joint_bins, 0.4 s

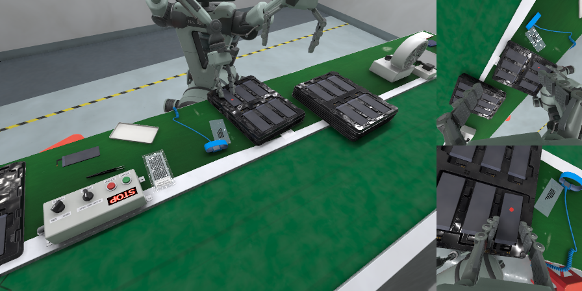R joints 143 -6 -114 117 -85 36 -108, 383 195 60, 37 35 -86, 78 -61 9, 47. L joints -22 138 38 70 131 -109 12, 506 390 333, 0 0 -100, 0 -100 0, 116. Torso joints 214. Camera 1167 370 631, -63 -16 -76, -28 96 2

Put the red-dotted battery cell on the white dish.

128 138 136 126 144 135 110 83 129 128 128 129 128 128 128 255 129
